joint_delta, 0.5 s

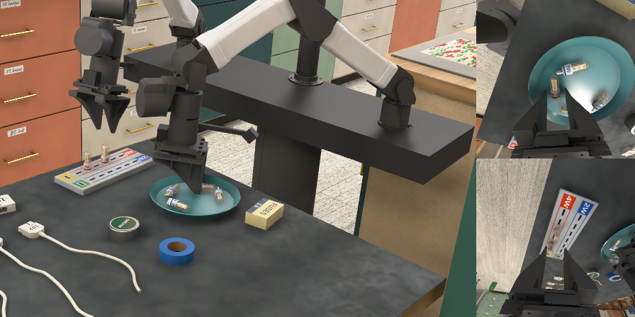R joints 22 49 61 53 92 8, 522 -117 94, 27 7 -96, -24 97 0, 32. L joints 29 58 64 54 89 -27, 469 92 16, 5 -5 -100, 83 56 1, 34. Camera 1528 945 697, -74 -53 -41, -61 79 8

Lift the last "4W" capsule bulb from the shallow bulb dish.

L500500500501493498477
